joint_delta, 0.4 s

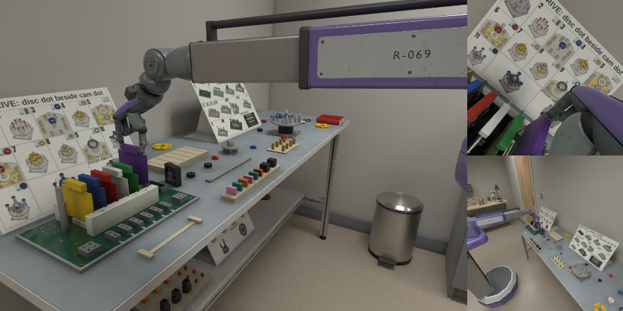R joints 11 86 201 -2 -50 1, 827 -138 153, -2 -2 -100, 98 -20 -1, 28, tips 15 13 122, 15 78 123, 7 33 70, -8 29 64, -17 31 57. Torso joints 704. Base. Camera 336 520 394, 30 -90 -32, -95 -32 2

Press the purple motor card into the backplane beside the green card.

R499491499496512513485t501516497i502480498m500500500r500500499l500500501 B500500500
